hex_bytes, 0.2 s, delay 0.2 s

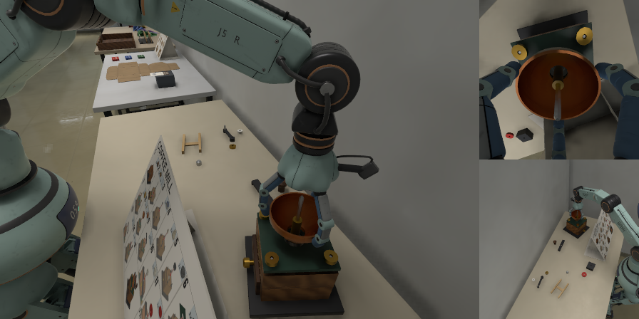R 109 344 314, 0 100 0, -66 0 -75, 105, tips 0 -62 147, 51 30 147, -52 30 147. Base. Camera 1303, 0 57 82, 100 1 0

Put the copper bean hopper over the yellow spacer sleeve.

7FC80285F80080080E5D3800800800800800800800800800800800800
